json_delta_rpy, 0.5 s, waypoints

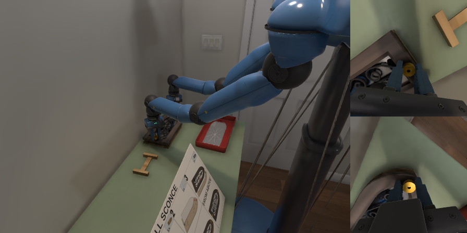R 632 -296 58, 0 0 -100, -68 -74 0, 31. L 624 -2 57, 0 0 -100, 68 73 0, 26. Base. Camera 137 811 766, 35 -78 -53, -92 -38 -4

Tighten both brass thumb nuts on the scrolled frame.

{"right": {"position": {"x": 0.3, "y": 0.5, "z": -0.4}, "rotation": {"roll": -0.1, "pitch": 0.1, "yaw": -38.7}, "grip": 0.22}, "left": {"position": {"x": 0.2, "y": 0.0, "z": 0.6}, "rotation": {"roll": 0.0, "pitch": 0.0, "yaw": -38.7}, "grip": 0.22}}
